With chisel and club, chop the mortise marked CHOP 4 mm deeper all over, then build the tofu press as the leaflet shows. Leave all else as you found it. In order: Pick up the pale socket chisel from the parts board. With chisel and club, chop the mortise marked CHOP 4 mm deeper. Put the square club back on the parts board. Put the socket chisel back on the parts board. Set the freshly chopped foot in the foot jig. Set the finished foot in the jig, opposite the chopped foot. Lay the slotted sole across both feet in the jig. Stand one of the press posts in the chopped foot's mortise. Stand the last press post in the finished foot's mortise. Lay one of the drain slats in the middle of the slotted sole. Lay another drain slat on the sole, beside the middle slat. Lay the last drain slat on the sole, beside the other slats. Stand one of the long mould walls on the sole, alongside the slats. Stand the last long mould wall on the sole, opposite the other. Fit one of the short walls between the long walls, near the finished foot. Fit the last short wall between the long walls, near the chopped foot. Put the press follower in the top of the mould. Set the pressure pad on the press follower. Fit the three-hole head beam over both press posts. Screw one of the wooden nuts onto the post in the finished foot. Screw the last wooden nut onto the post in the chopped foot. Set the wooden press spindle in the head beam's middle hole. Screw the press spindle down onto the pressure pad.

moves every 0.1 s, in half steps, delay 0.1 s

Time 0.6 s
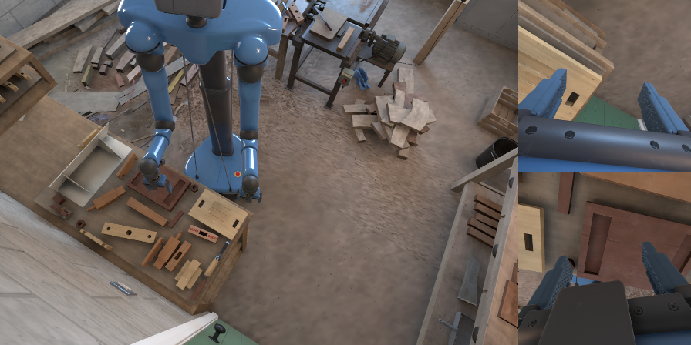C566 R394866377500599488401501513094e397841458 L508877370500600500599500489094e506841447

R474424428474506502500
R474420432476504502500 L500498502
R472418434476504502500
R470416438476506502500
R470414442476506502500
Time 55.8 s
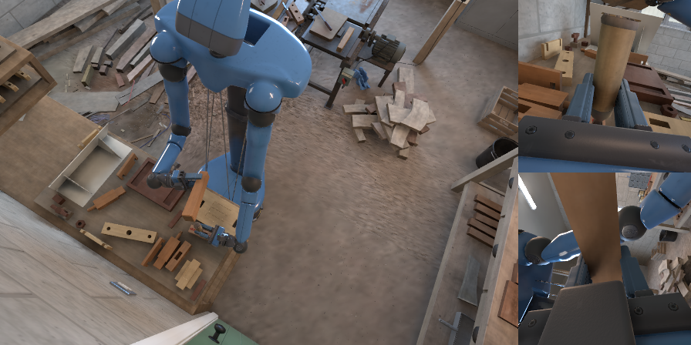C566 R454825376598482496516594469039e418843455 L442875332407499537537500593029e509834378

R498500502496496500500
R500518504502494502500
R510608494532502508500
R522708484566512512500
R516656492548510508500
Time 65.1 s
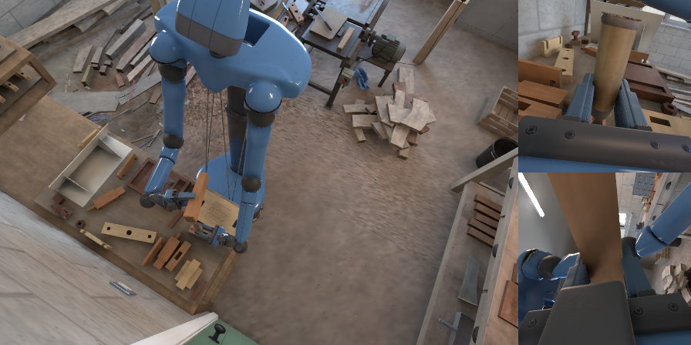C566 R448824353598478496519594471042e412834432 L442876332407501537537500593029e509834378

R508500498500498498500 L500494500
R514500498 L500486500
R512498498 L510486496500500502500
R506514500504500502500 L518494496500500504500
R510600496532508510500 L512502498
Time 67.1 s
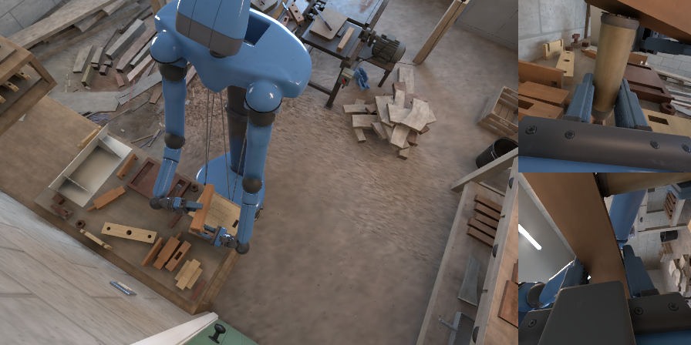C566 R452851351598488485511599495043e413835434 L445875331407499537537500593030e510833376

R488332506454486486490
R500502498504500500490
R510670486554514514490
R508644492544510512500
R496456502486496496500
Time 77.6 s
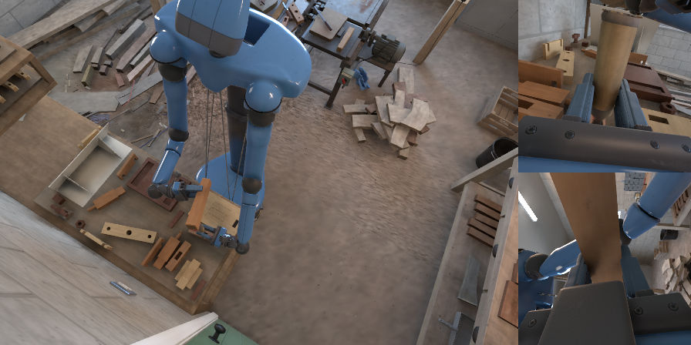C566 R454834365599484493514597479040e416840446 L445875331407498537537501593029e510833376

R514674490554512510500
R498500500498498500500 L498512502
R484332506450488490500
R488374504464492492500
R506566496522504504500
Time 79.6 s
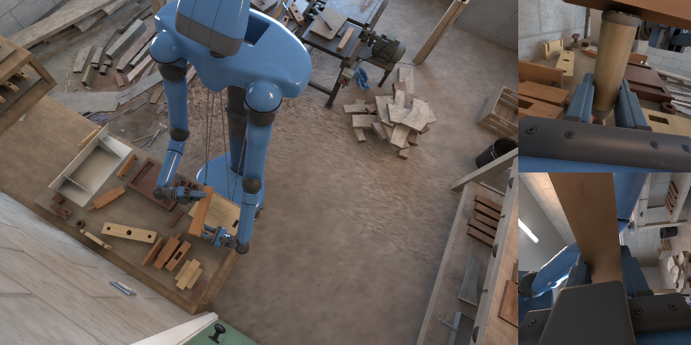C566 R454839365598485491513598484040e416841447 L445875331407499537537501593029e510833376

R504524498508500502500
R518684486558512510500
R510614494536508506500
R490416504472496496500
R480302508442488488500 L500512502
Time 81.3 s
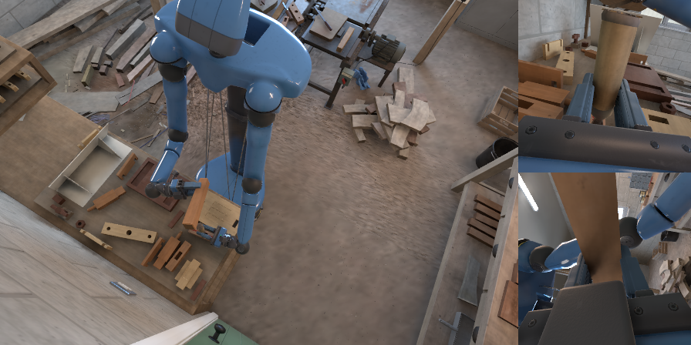C566 R453824366598481498518594470040e416840444 L445875331407498537537501593029e510833376

hold
hold
R506500536496496502500
R512520566502496504500
R520610542534504508500
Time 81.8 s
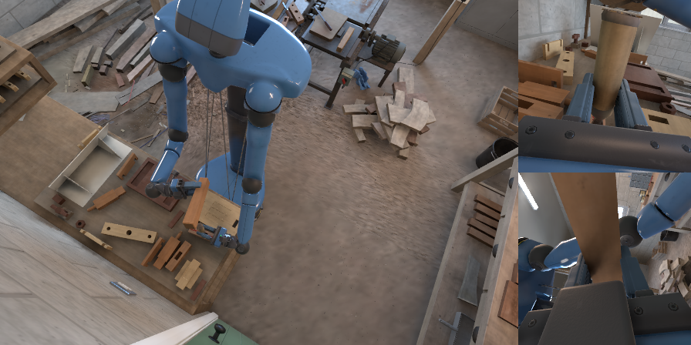C566 R454825371598482500517594470040e417842450 L445875331407498537537500593029e510833376

R524708502566512512500
R516656492548510508500
R494452500482496498500
R480314506446486490500
R492420502478494496500
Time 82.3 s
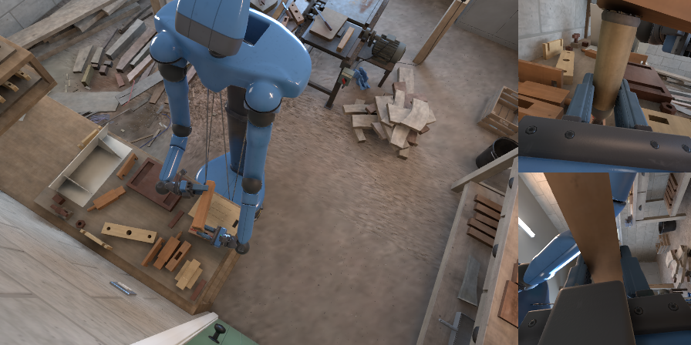C566 R456840374599486495513598484040e418843453 L445875331407498537537500593029e510833376

R514622492540508506500
R518674492556512508500
R498496500500500498500
R480326506450488492500
R486388504468492496500
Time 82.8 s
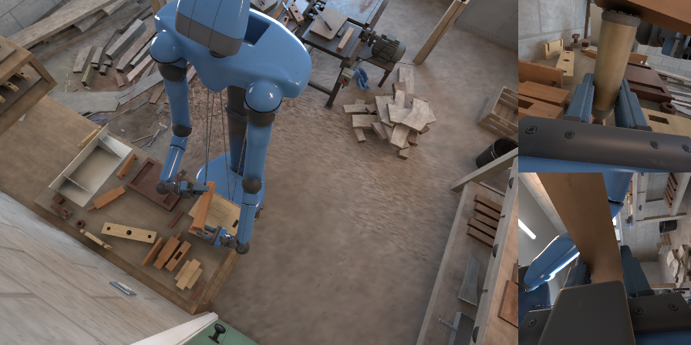C566 R457843374599486493513598487040e418843454 L445875331407498537537501593029e510833376

R510586494530506506500
R520688488562512508500
R504538498512502500500 L498514502
R482346506452490492500
R478306512442486490500
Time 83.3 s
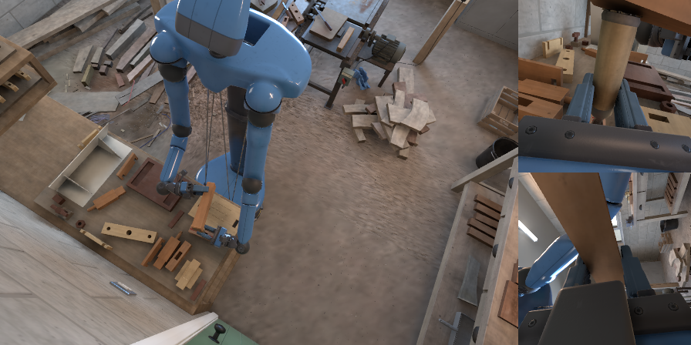C566 R457845374599487493513599490040e418843454 L445876331407499537537500593029e510833376

R488394510466492494500
R496472502
hold
hold
R498472476524496502500
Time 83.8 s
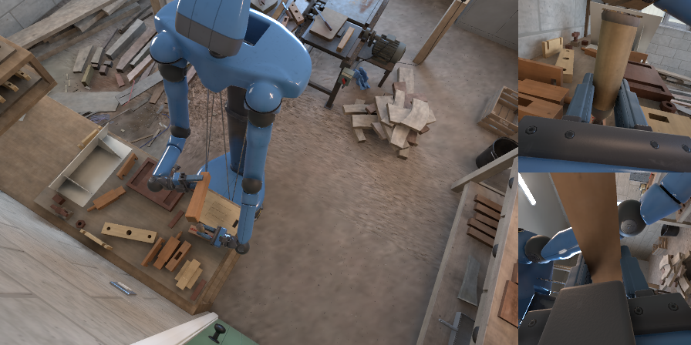C566 R455825375598482501518594470039e417842452 L445876331407499537537500593029e510833376

R496446454548492502500
R496436446556492502500
R494438446558492500500
R494440446558492500500
R494442448558492500500
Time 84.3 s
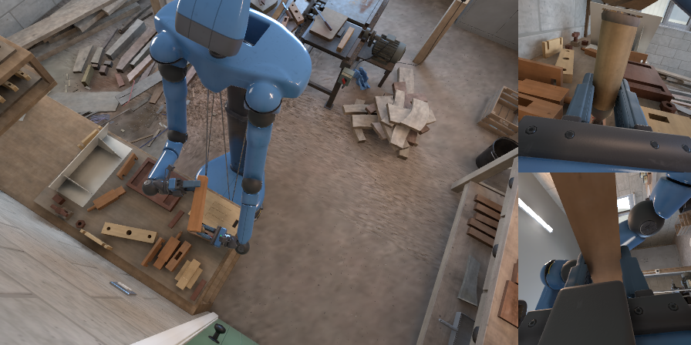C566 R454811363599484500515597519039e414837437 L445876331407499537537500593029e510833376

R494450448556494500500
R496458448556494502500
R496466448558492502500
R494476448558492500500
R494486448558494500500
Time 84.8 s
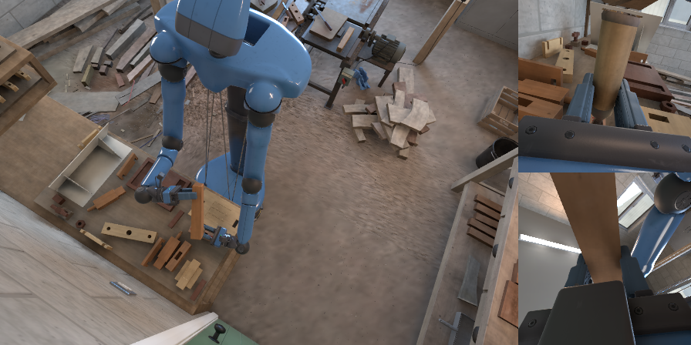C566 R453800350599487499510574566039e412830425 L445876332407499537537500593029e510833376

R494492448558494502500
R494496448558492502500
R496498446558492500500
R496500448558494502500
R496504452556494502500
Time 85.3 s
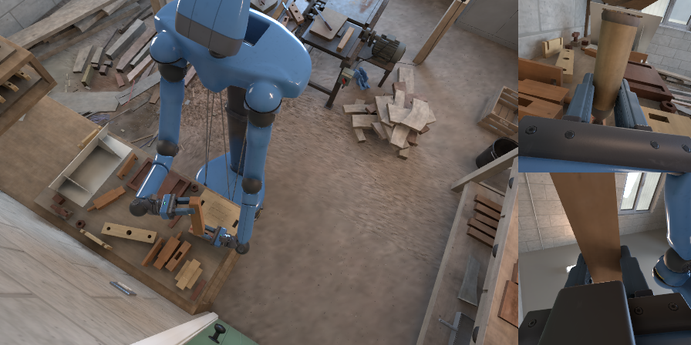C566 R451798335599489500502520598039e410817410 L445876331407499537537500593029e510833376

R496522470534496500500
R498538490510500500500
R498528500
hold
hold
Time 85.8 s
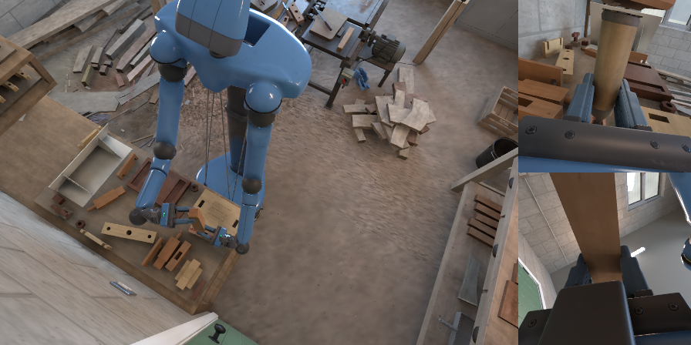C566 R451804330600490500500500600039e409814407 L445876331407499537537500593029e510833375

hold
R500516498500500500507
R500534498
R500542500502500502500
R502558500502500506500
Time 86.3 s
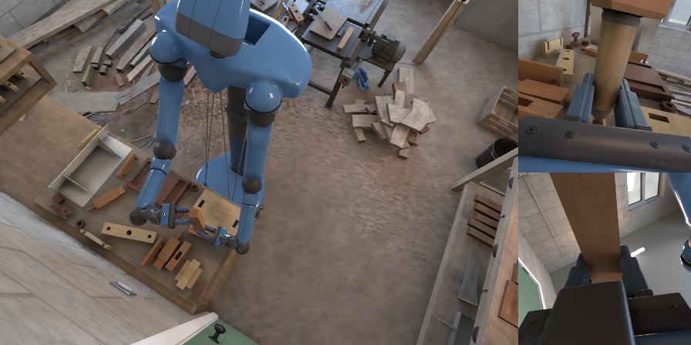C566 R451806330599489501499500600040e409813407 L445876331407499537537501593029e510833375

R500562498502500506500
R498558496502500506507
R498556498502500506500
R500558500
R500556500502500504507
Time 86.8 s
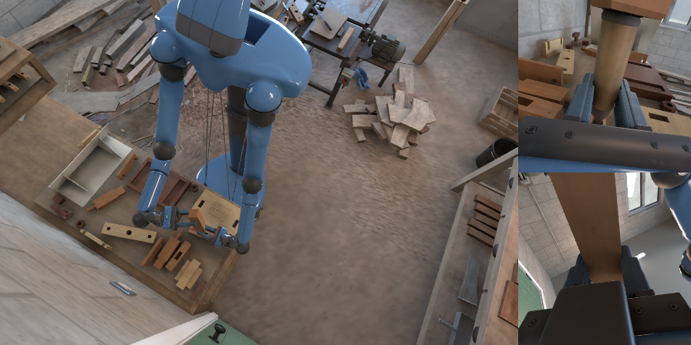C566 R451817330600493501499500600041e409813406 L445876331407499537537500593029e510833375

R500558500502500506500
R500560500502500506500
R502556500504498508507
R500542500502500508500
R500524500
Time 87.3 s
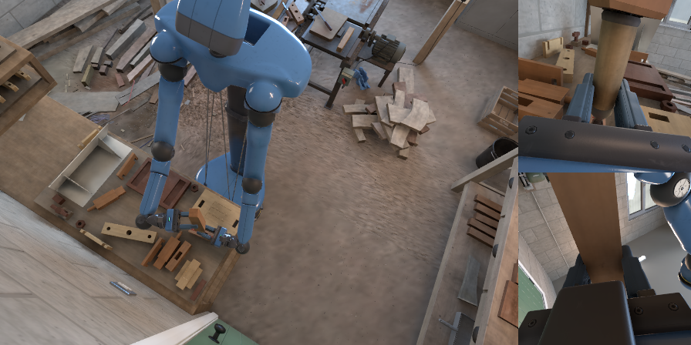C566 R451828330600495500500500600043e408810404 L445876332407499537537501593029e510833375

R500516500
R500510500502500502507
R500508500502500500490
hold
R500504500
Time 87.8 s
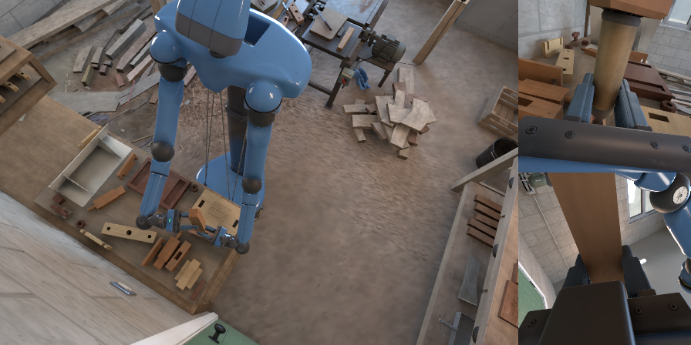C566 R451830330600496500500500600043e408810404 L445876332407499537537501593029e510833375

R500484500
R502462500496500502500
R502450506476502500500
R502456518458506496500
R500462522446508494500
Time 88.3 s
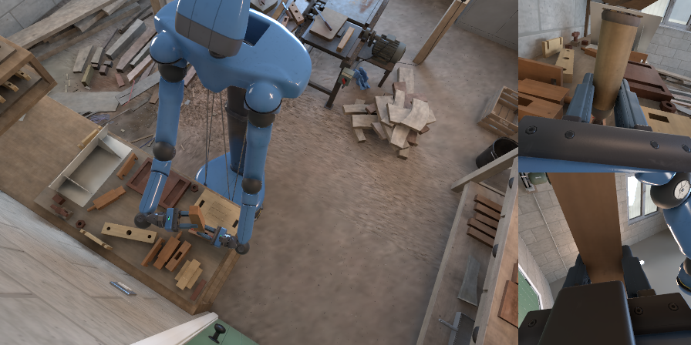C566 R451824330600498500500507600043e409814408 L445876331407499537537500593029e510833376

R500466522440508494500
R500468522438508496500
R500472524438508496500
R500480524440508496500
R502486524440508496500
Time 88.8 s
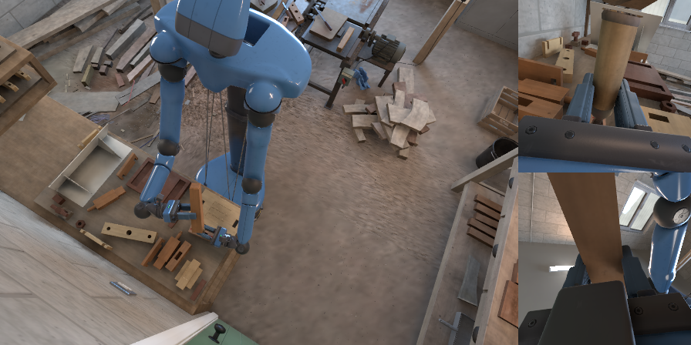C566 R451815337600493495509559580043e411824418 L445876331407499537537500593029e510833376

R502496524440508496500
R500506524440508496500
R500514522440508496500
R500520522438508496500
R500528524440508496500
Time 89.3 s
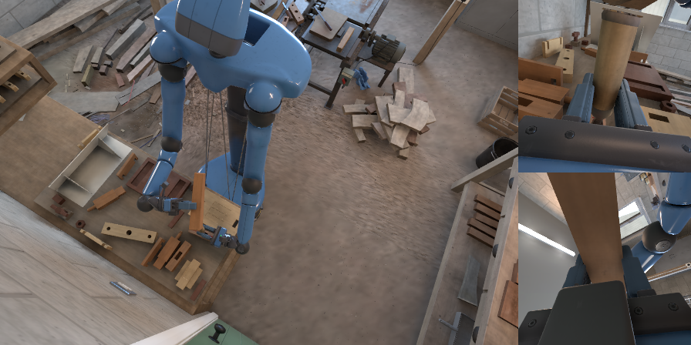C566 R452816344599485493516595527043e412831426 L445876331407499537537500593029e510833376

R500530524440508496500
R502530526440508496500
R502528524444508496500
R502518514466504498500
hold
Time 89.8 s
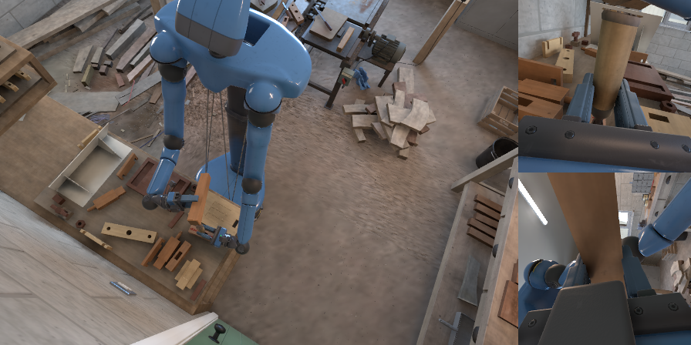C566 R452823351598479496520595476043e413833431 L445876331407499537537500593029e510833376

hold
R502498500500500498500 L500494500
R504498502 L500486500
R504498504 L508486496498498498500
R504514504506502502500 L516494496498498496500
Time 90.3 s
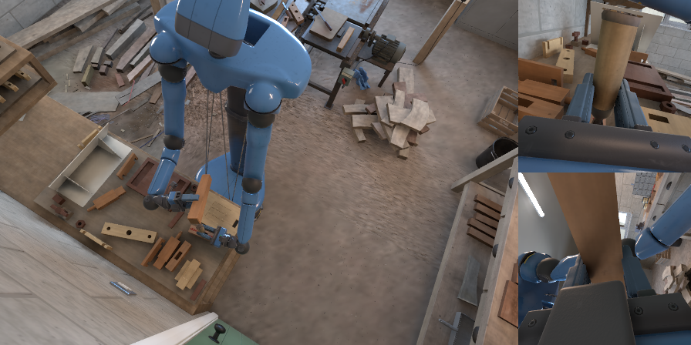C566 R452824351597478496520594471043e413834431 L445875331407500537537500593029e510834377

R510598496530508508500 L512504498
R516688488558516516500 L504512500
R514686492558514516500 L500514500
R500518500506502502500
R488358508460488488460
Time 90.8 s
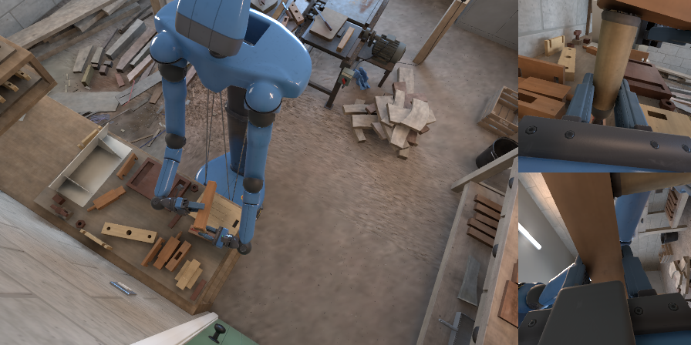C566 R455853350598490483510599498048e414835434 L447875330407501536536500593029e511834377

R486334504456486486490
R500500498504498500490
R512662488552512512490
R510656492550512512500
R496478500494498498500 L498512502
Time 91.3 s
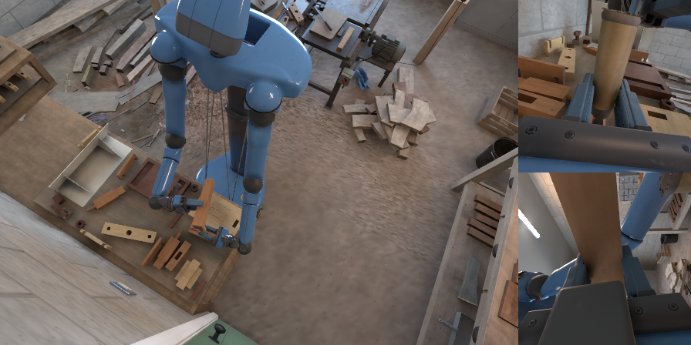C566 R455852350598488484511599497046e414835434 L447876330407501536536500593029e511834376

R486338504456488488490
R490358502464490490490
R504542496516502504490
R512686488558514514490
R508626492540510508500
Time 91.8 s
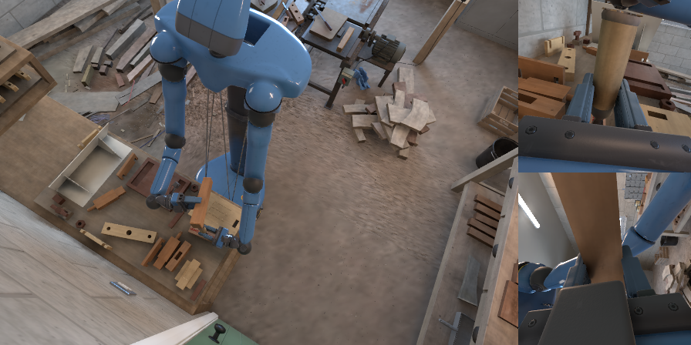C566 R454838351598485489514598483042e414835433 L447876331407501536536501593029e511834376

R494438502482496496500
R486316506450486488490
R492392504472492492460
R506580494526506506490
R512698486562514514490
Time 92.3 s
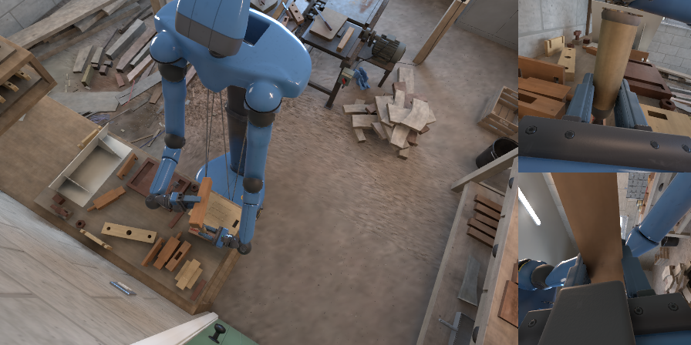C566 R454831351598482492516596477042e414835433 L447876331407501536536501593029e511834376

R506590494528506506490
R492408504472492492460
R486310508444486484490
R494422502480494494490
R508610492536508508490
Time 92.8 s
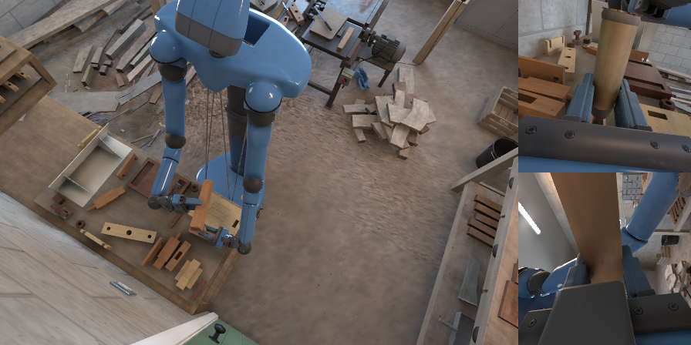C566 R453833351598482491516596478042e414835433 L447876330407501536536500593029e511834377

R512694488560514514490
R502554496518504504500
R490382504468492494490
R486318506450486488490
R498462500492496498490
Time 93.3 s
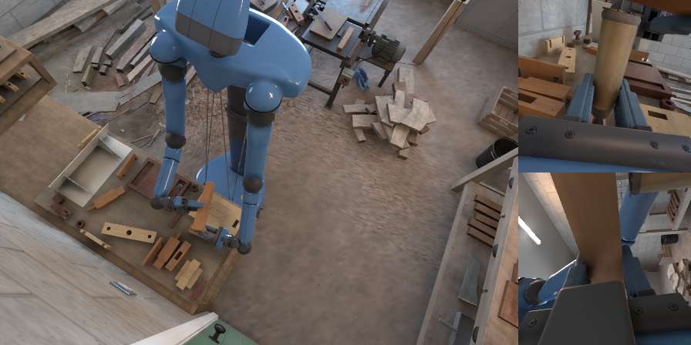C566 R454842351598484488514598486042e414835434 L447876330407501536536500593029e511834377

R510640488546510512490
R512680490556514514490
R500516500506502500500
R490360506462488490490
R488338504456486488460
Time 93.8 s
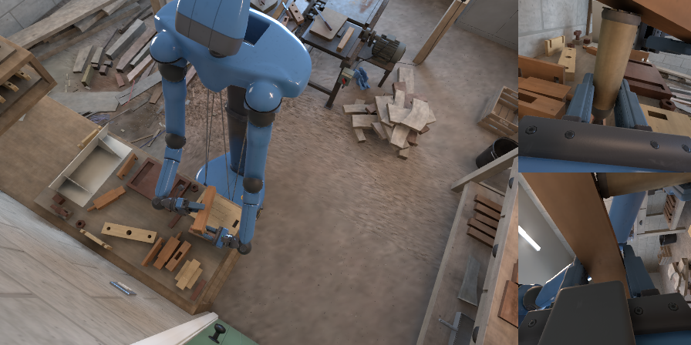C566 R454845351598485486513599489042e414835434 L447876331407501536536500593029e511834377

R500502498504500502490
R512662488552512514490
R510656492550512512490
R498478500494498498500
R488340506458486488490 L500512502
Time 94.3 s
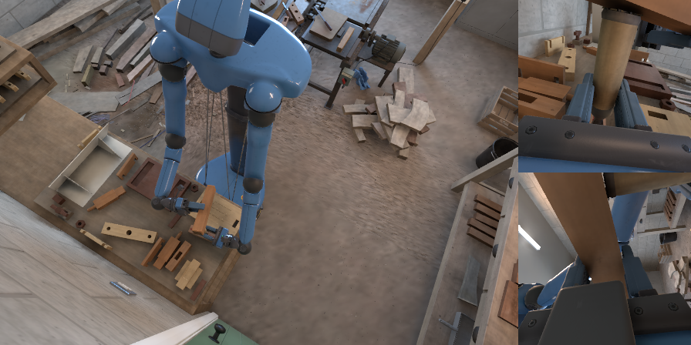C566 R455852350598489484510599496046e414835434 L447876330407501536536500593029e511834376

R490360504464490490490
R502540496516504504490
R512686486558514514490
R508628492
R494438502482496496500
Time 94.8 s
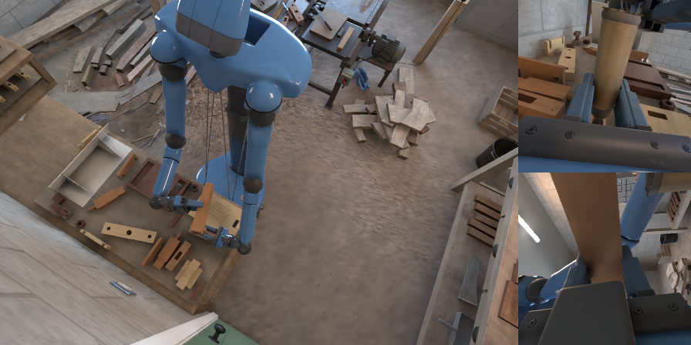C566 R455850350598489484511599497042e414835434 L447876330407501536536501593030e511834376

R486316506448486484490
R492390504468490490490
R506580494524506506490
R512698486560516516490
R506590494528506508500
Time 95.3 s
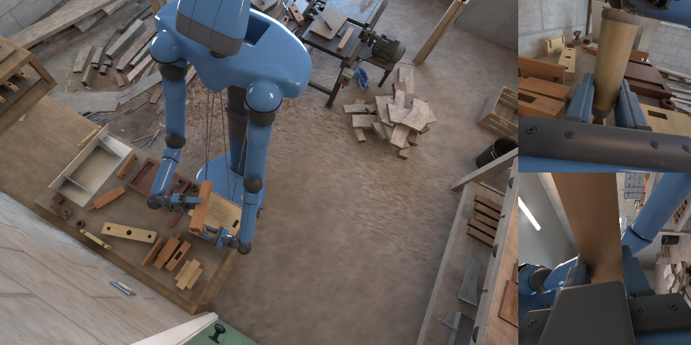C566 R454840350598485488513598486042e414835434 L447876330407501536536501593029e511834376

R492406504474492494490
R486310506446486486490
R496426502480494496490
R508614492536508510490
R512696488560516514490
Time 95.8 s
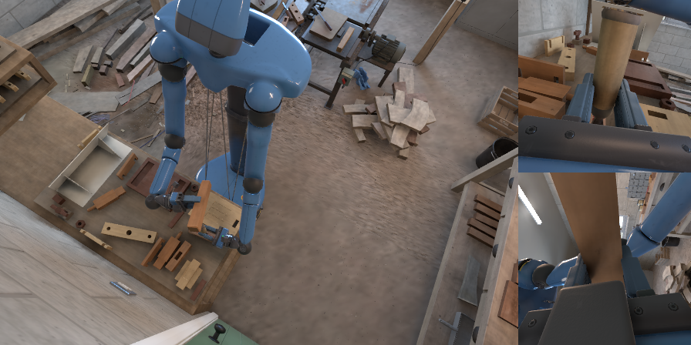C566 R454832351598482492516596478041e414835433 L447876330407501537537501593029e511834376

R502554496516504504500
R490382504466490494460
R486318506450486486490
R498462500492498498490
R510640490544510512490
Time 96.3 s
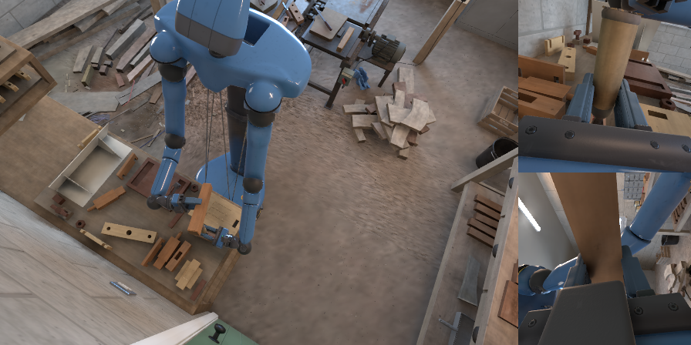C566 R453830351598481493517596476041e414835433 L447876330407501536536501593029e511834376

R512682490556514514490
R500516498506502500500
R490360506462490492490
R488338506456486488490
R500502498504498502490
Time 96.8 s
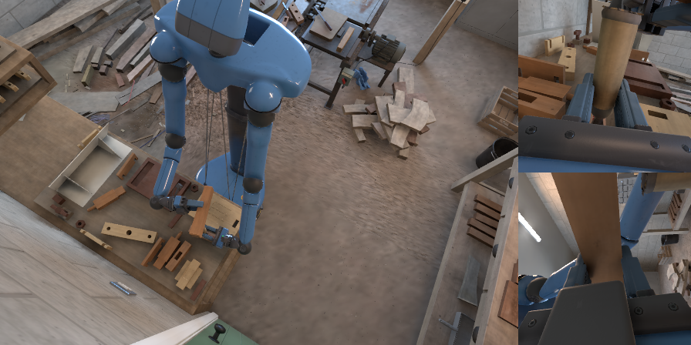C566 R454839351598483489515598484041e414835434 L447876330407501536536500593029e511834376

R510664486552512514490
R510658492548512512500
R498478502492500498500
R488342506456488490460
R490362504462490490490
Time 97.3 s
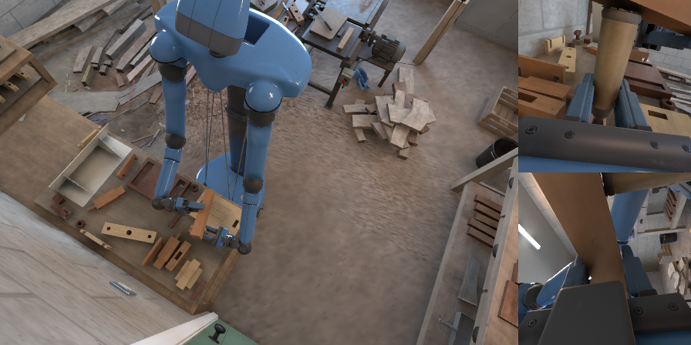C566 R455848351598487485512599492041e414835434 L447876330407501536536500593029e511834376

R504540496514504504490
R512686486558514514490
R508626492
R494440502482496496500
R486316508448486486490
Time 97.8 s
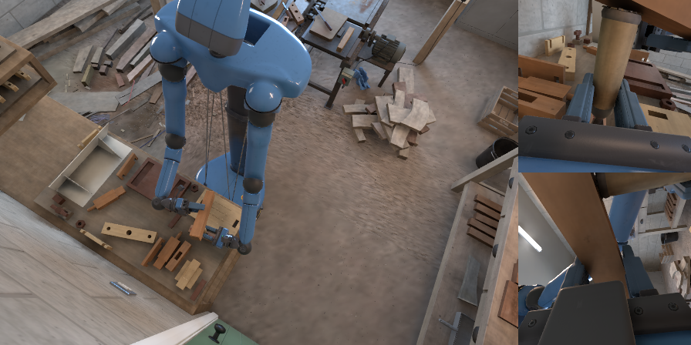C566 R455853350598489483511599498046e414835434 L447876330407501536536500593029e511834376

R488328508450486486490
R494422506476492494490
R498482500494498498490
hold
hold
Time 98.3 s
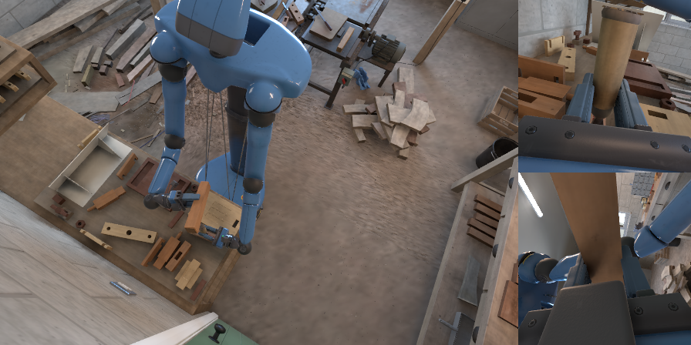C566 R453824352598479496519594471041e414834432 L447876330407501537537500593029e511834376

hold
R500500498498500498500
hold
hold
R500500506
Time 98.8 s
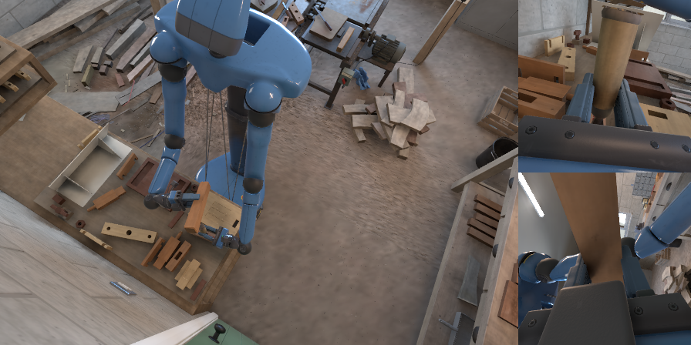C566 R453824352597478496520593470041e414834432 L447876330407501537537501593029e511834376

R510500540498498502500 L498512502
R520520568504500506500
R524608546532506510500
R522700506562514512500
R514666490552510510500
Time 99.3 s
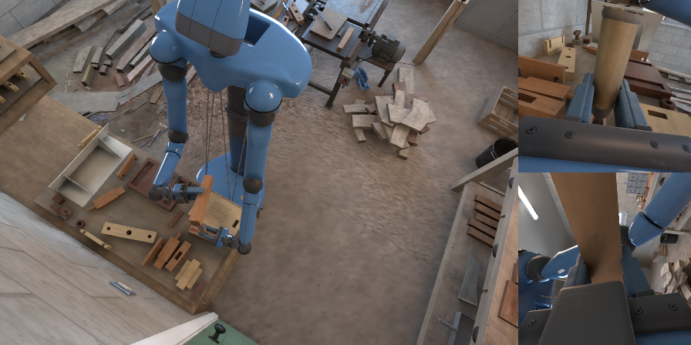C566 R457840362598485490513598486041e417840445 L447876331407501536536501593029e511834376

R498476498492498500500
R484320504448488490490
R490384504468492494490
R506584494528504506490
R514694488562512510490
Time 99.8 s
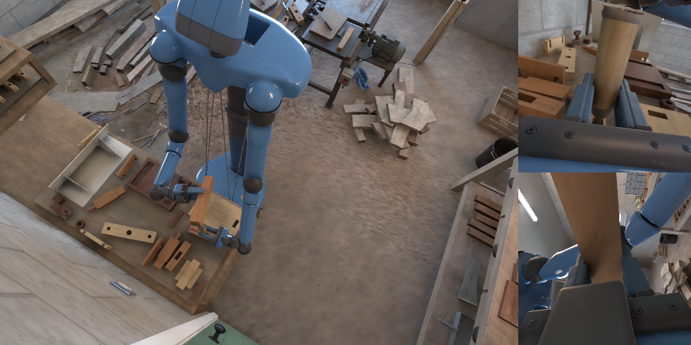C566 R457832362598484493514596477041e416840444 L447876330407501537537501593029e511833376

R504556496520504502500
R488364504460492492490
R486330508450488490490
R500500498500498500490
R514676486554510510490
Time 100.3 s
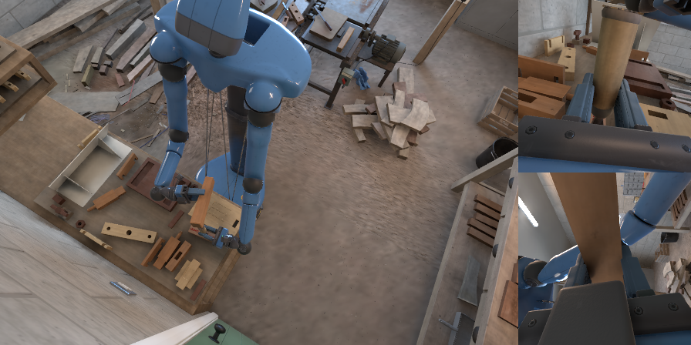C566 R456832362598483493515596477041e417840444 L447876330407501537537501593029e511833376

R510632492542508506490
R494432504480496494500
R482310508446488490490
R492420502478494496490
R510620490540508506490
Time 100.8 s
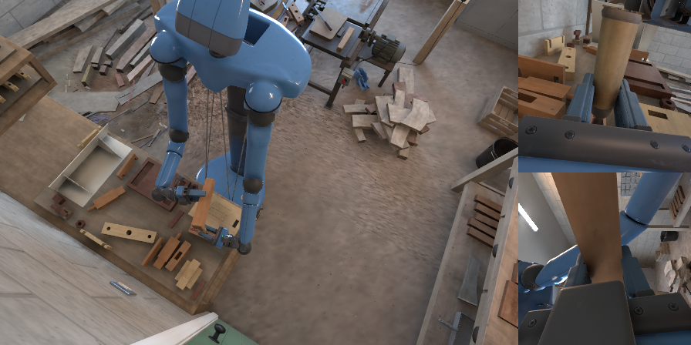C566 R456830362598483494515596475041e416840443 L447876330407501537537501593029e511833376

R516684488558512510490
R502518500506500500500
R486342506454490492490
R486358506462490492490
R504544496516502502490
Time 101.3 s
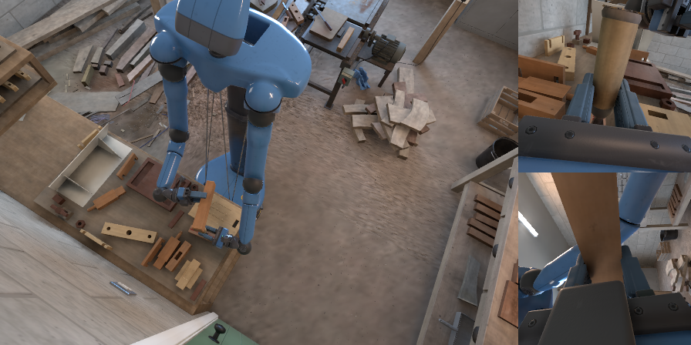C566 R457838361598484491514597482041e417840444 L447876330407501537537500593029e511834376

R516692486560512510490
R508596494530506504500
R490396504468494496490
R484316508446488490490
R496462500490498498490
